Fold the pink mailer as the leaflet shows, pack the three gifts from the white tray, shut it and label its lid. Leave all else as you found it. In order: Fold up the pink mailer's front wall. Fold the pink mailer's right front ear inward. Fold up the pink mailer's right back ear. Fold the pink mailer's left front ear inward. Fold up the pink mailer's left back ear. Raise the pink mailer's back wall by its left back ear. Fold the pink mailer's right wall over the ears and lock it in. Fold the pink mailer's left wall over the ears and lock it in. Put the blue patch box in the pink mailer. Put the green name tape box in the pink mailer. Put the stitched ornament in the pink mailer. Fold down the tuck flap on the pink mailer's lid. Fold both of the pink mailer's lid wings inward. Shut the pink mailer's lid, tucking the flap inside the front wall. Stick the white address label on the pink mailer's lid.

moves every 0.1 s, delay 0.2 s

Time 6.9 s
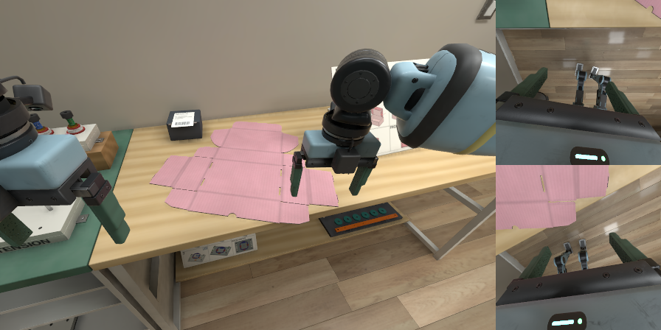C539 R537574323501600500600499503110e604529286 L446555287500600499600500502110e375515261 E498538

hold
R500497500e500503501 L500498500e500502502
R500491500e499507502 L500492500e501505506
R500485500e497505502 L500484500e502503508
R500479500e496500501 L500478500501500500500e503497507
R500472500501500500500e495494501 L500473500e504492506
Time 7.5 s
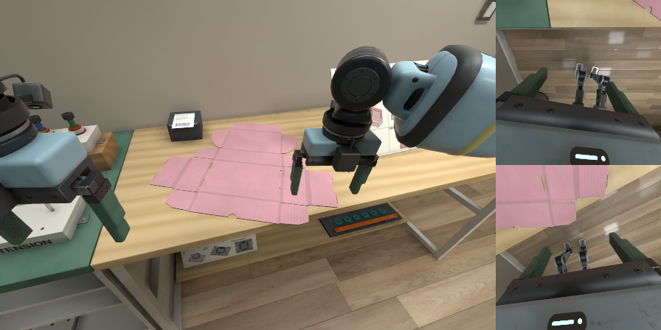C539 R537574324501600500600499503110e603532287 L446554287500600499600500502110e375518262 E498538

R500475500e495492500 L500475500e504490505
R500478500e496490500 L500477500e503488503
R500480500e496490499 L499480500e502488502
R500479500e496489499 L499480500e503487501
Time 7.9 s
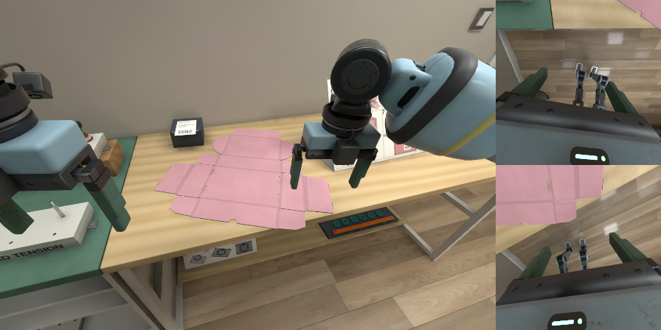C539 R537572326501600501600499503110e601540289 L446552290500600500600500502110e376525267 E498538

R500481500e496488498 L500481500e503487501
R501481500e496488498 L501480500e503486501
R500480500e496487498 L500480500e503486500
R500483500e495490498 L500483500e503488500
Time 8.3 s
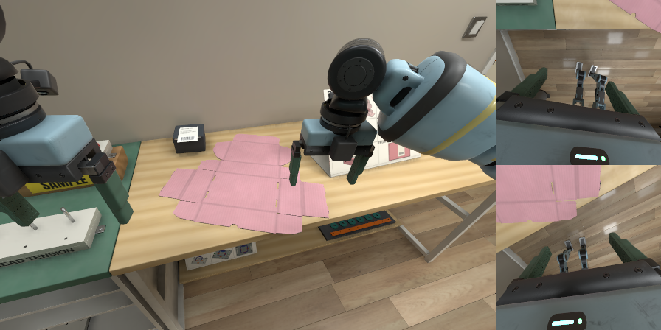C539 R537572329501600501600499503110e600544292 L446552292500600500600500502110e377528271 E498538

R500485500e494492497 L500485500e503490500
R500489500e495493496 L500488501e502491499
R500498500499500500500e495501497 L500496501e502499501
Re496507500 L500502501499500500500e502505502
